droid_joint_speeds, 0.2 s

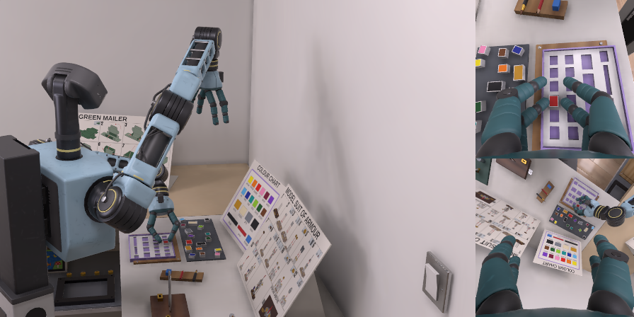R joints 142 -7 -125 32 -30 116 127, 472 -32 464, 0 0 -100, 0 100 0, 112, tips 19 -66 131, 19 66 131, -19 66 131, -19 -66 131. L joints 64 53 -79 103 106 -70 10, 412 109 35, -22 -54 -81, -87 49 -9, 23, tips 19 20 131, 19 -19 131, -19 -16 130, -19 17 130. Torso joints 643. Base. Camera -627 -1516 931, 60 73 -31, 78 -63 2

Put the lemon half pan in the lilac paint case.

[0.00, 0.00, 0.00, 0.01, 0.00, 0.00, 0.00, 0.00, 0.000, 0.000, 0.000, 0.000, 0.000, 0.000, 0.000, 0.000, 0.000, 0.000, 0.000, 0.000, 0.10, 0.03, 0.07, 0.09, 0.05, -0.08, 0.15, 0.79, 0.000, 0.000, 0.000, 0.000, 0.000, 0.000, 0.000, -0.007, 0.002, 0.000, 0.008, 0.004, 0.000, 0.000, 0.000, 0.00]
